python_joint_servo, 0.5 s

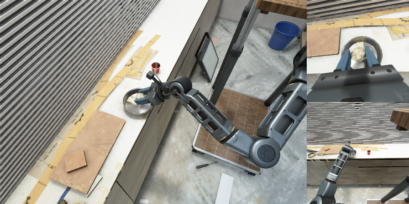R joints 9 66 78 107 133 62 -29, 592 -604 983, 7 -77 -64, -100 -9 1, 44. Torso joints 313. Camera 1020 -348 1691, -50 -22 -83, -40 92 0
arm.servo_j([0.162, 1.149, 1.367, 1.873, 2.321, 1.083, -0.500])
arm.gripper.move(0.044)
torso.move(0.313)

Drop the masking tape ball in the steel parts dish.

arm.servo_j([0.170, 1.151, 1.367, 1.878, 2.315, 1.092, -0.506])
arm.gripper.move(0.042)
